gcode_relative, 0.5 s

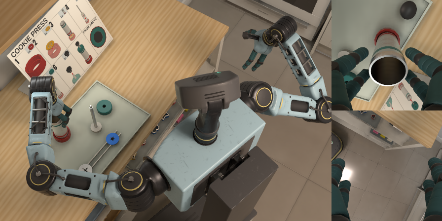R 255 -445 258, 41 1 -91, 66 -70 29, 112, tips 19 -66 131, 19 66 131, -19 66 131, -19 -66 131. L 544 240 139, 0 0 -100, 77 64 0, 50, tips 19 33 131, 19 -33 131, -19 -33 131, -19 33 131. Base. Camera -287 457 1584, 36 -33 -87, -65 -76 1

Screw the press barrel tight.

T2 G91 G1 X-0.5 Y0.4 Z0.1 A-0.3 B-0.2 C57.7 S49.8
